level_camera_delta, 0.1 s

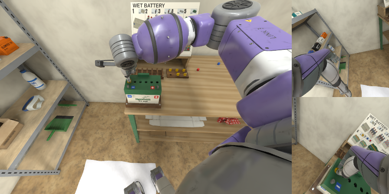R -85 348 373, -1 100 -1, -7 1 100, 0, tips 14 38 124, 16 54 126, 6 45 63, -10 43 56. L -480 274 -14, 0 100 0, 46 0 -89, 96, tips 15 12 123, 21 -106 124, 4 -106 125, -13 -107 122. Base. Head -27 53. Camera 1369, 0 80 60, 100 0 0

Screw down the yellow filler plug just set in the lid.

R499500500501544499500t502512496i502487495m500500500r500499500 L500500500500500500500 E500500
